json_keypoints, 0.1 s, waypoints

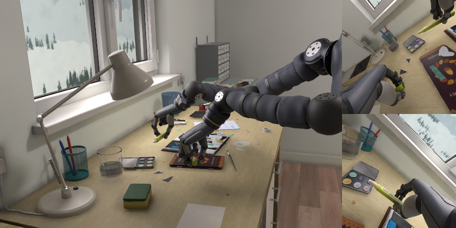R 621 -440 72, 11 -10 -99, 84 -53 15, 12, tips 15 34 125, 24 60 125, 7 61 126, -10 43 56, -22 42 51. L 593 -152 64, -1 2 -100, -94 33 1, 10, tips 15 -32 124, 23 -57 125, 7 -58 125, -10 -43 56, -22 -42 51. Camera 925 796 474, -26 -93 -24, -96 28 -4
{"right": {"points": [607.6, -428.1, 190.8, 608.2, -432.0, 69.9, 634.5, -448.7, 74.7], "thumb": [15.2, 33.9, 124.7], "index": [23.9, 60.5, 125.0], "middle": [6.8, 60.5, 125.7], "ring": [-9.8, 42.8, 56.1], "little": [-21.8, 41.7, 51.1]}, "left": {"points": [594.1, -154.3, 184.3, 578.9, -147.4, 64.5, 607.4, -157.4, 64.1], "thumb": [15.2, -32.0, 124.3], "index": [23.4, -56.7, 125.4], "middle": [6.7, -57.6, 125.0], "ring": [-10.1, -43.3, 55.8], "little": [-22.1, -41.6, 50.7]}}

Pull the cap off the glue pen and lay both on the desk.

{"right": {"points": [616.3, -453.8, 185.5, 617.3, -460.2, 65.2, 633.5, -471.7, 67.7], "thumb": [16.9, 47.6, 120.6], "index": [22.8, 54.3, 123.0], "middle": [6.4, 54.4, 123.4], "ring": [-10.3, 42.4, 56.2], "little": [-21.1, 40.9, 52.0]}, "left": {"points": [597.5, -158.7, 177.3, 587.0, -153.9, 57.5, 606.1, -159.9, 57.2], "thumb": [16.6, -44.2, 121.0], "index": [21.7, -50.0, 123.3], "middle": [6.0, -52.6, 123.0], "ring": [-10.2, -43.5, 55.7], "little": [-21.8, -41.6, 50.6]}}
